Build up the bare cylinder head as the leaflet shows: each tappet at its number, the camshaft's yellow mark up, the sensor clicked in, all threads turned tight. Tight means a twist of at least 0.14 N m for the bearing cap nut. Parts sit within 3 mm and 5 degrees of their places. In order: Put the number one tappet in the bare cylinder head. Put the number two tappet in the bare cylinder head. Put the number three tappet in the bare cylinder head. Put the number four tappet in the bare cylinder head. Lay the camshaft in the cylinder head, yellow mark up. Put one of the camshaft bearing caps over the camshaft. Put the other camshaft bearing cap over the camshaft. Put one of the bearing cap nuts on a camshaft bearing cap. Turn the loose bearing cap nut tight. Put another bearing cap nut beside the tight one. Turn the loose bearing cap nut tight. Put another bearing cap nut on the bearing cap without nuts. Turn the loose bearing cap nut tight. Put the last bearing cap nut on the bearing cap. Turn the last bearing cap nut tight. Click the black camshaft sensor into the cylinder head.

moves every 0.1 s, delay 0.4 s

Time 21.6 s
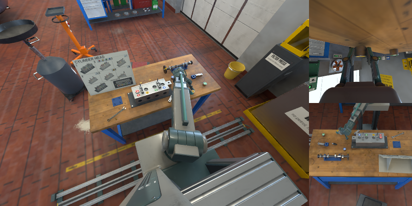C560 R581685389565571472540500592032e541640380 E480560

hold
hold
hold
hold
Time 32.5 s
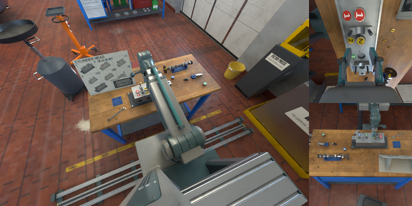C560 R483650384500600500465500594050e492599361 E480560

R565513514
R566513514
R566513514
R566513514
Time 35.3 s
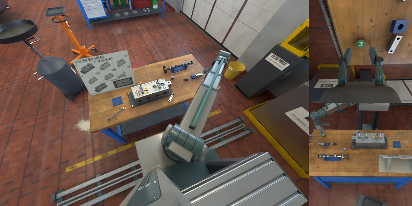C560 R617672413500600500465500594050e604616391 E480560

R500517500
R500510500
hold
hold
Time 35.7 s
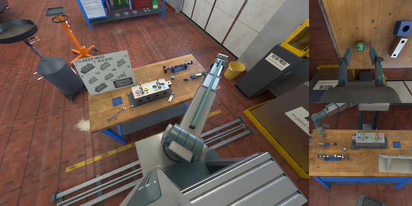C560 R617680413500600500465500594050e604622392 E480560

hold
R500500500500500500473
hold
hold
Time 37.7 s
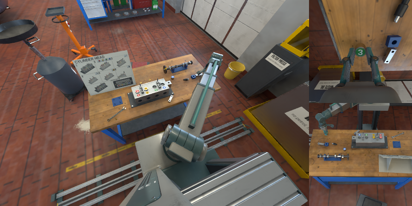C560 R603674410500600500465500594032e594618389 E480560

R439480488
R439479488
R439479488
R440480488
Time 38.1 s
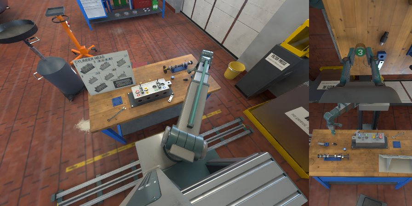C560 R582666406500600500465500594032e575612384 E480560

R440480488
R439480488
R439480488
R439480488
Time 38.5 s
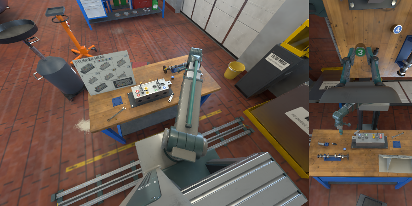C560 R560659402500600500465500594032e556606378 E480560

R439479488
R439479489
R439480489
R439480489
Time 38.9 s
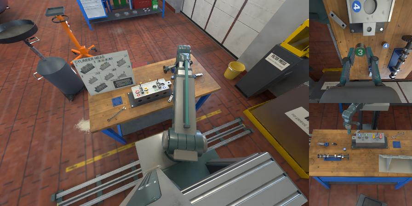C560 R539652397501600500465500594032e539600374 E480560

R440483488
R447499490
R456518491
R473536495
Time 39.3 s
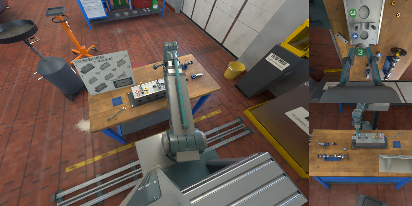C560 R517644393501600500465500594032e521594370 E480560

R487543498
R497540500
R500531500
R500518500
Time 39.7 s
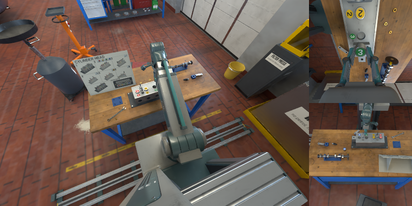C560 R499645390500600500465500594032e506593367 E480560

hold
R500502500
hold
hold
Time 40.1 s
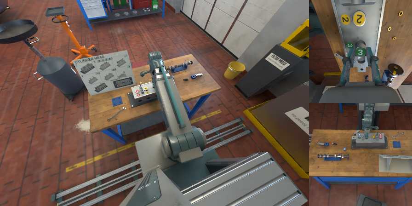C560 R497659389500600500465500594032e504605366 E480560

hold
R500501500
R500503500
R500504500
R500505500
R500506500
R500506500
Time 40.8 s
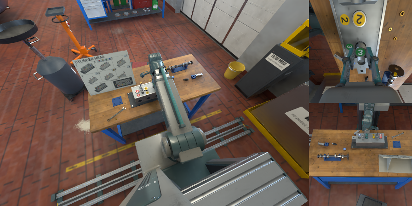C560 R497660389500600500465500594032e504606366 E480560

R500506500
R500506500
R500507500
R500507500
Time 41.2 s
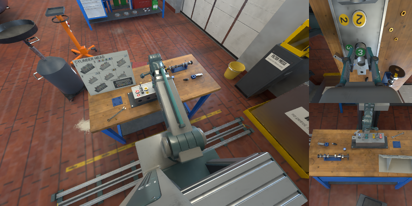C560 R497662389500600500465500594032e504608366 E480560

R500507500
R500506500
hold
hold
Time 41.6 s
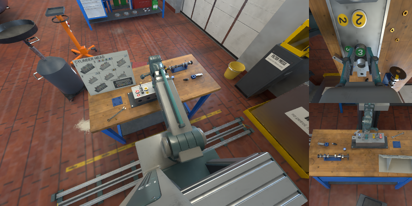C560 R497664389500600500465500594032e504610366 E480560

hold
R500500500500500500511
hold
hold
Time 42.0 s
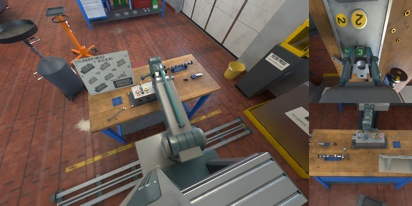C560 R497666390500600500465500594032e504611366 E480560

hold
R500496500500500500507
R500480500
R501460500
R503445503
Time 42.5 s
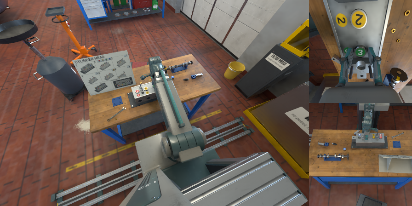C560 R497666389500600500465500594043e504611365 E480560

R508443507
R520463520
R533489533
R542512542
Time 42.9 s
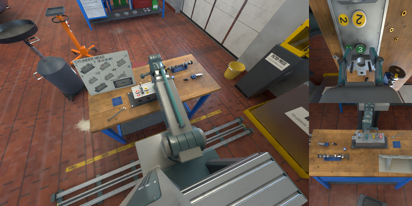C560 R497660389500600500465500594050e504606365 E480560

R545523545
R545527545
R545527545
R545527545
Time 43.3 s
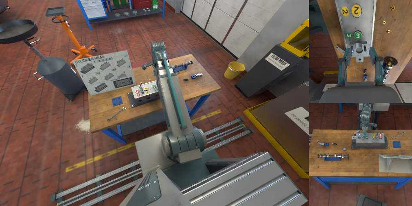C560 R503646395500600500465500594050e508595372 E480560

R545527544
R545527544
R543527542
R536529536
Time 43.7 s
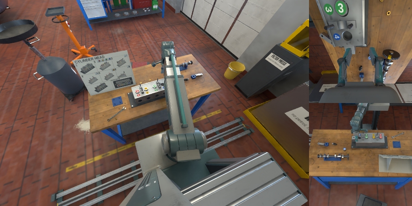C560 R519654411499600499465500594050e521601387 E480560

R527529527
R516521515
R507510507
hold
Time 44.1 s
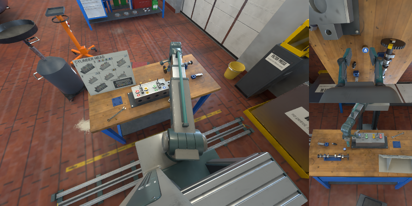C560 R534664427499600499465500594050e534609402 E480560

hold
hold
R501515500
R501529499
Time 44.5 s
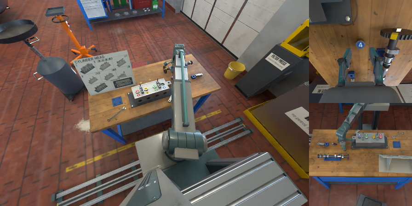C560 R542672434500600499465500594050e540616409 E480560

R501535499
R501529500
R501518500
R500510500
hold
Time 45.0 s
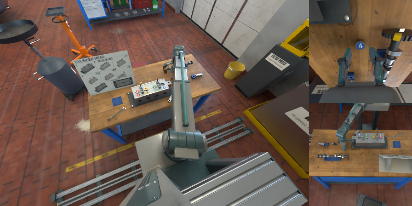C560 R542676434500600500465500594050e540619409 E480560

hold
R500500500500500500473
hold
hold
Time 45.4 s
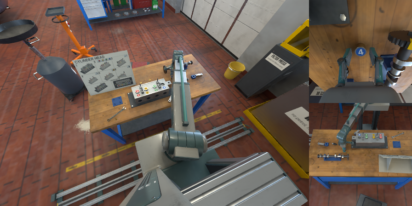C560 R542684434500600500465500594050e540626409 E480560

hold
hold
hold
hold
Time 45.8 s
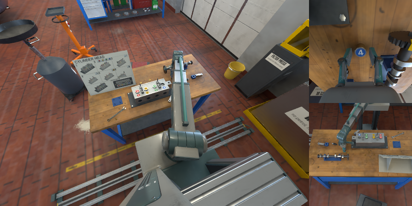C560 R542685434500600500465500594045e540626409 E480560

hold
R499482498
R496464495
R490450487
R484450479
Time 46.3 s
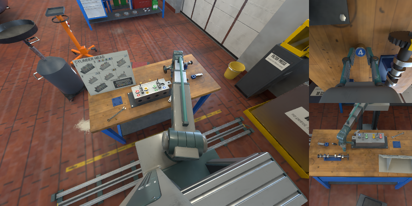C560 R542685434500600500465500594032e540626409 E480560

R478456470
R473462463
R469470457
R466476454
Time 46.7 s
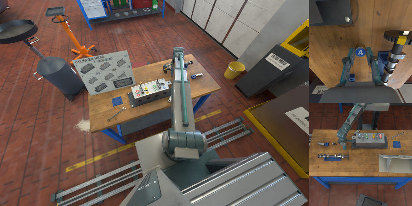C560 R541675432500600500465500594032e539618407 E480560

R465481453
R465485453
R468493456
R471502461
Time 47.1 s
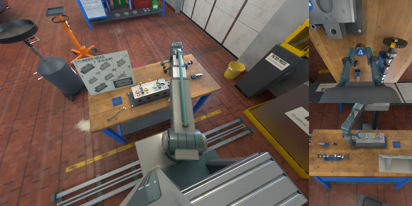C560 R532660420500600500465500594032e532606395 E480560

R480512472
R488517483
R495514493
hold
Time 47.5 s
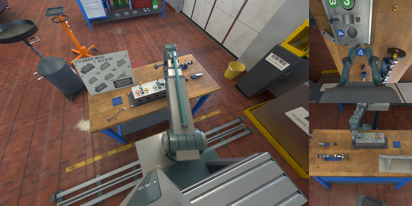C560 R520655404500600500465500594032e522602379 E480560

hold
hold
hold
R500502500
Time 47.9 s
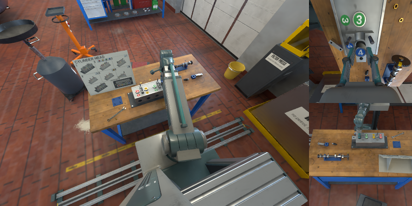C560 R514659396500600500465500594032e517606371 E480560

R500503500
R500505500
R500505500
R500505500
R500506500
R500506500
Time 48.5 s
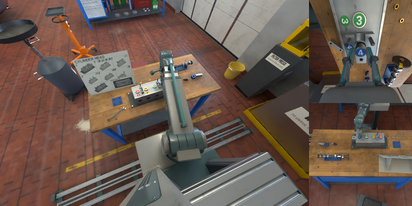C560 R514660396500600500465500594032e517607371 E480560

R500506500
R500506500
R500507500
R500507500
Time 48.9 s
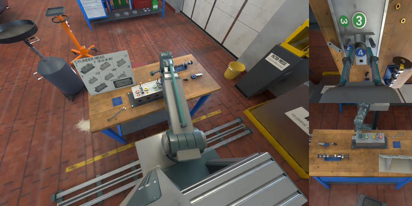C560 R514662396500600500465500594032e517608371 E480560

R500506500
R500504500
hold
hold
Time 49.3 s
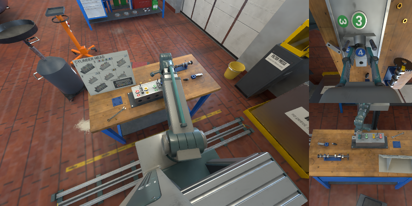C560 R514665396500600500465500594032e517610371 E480560

R500501500
R500500500500500500511
hold
hold
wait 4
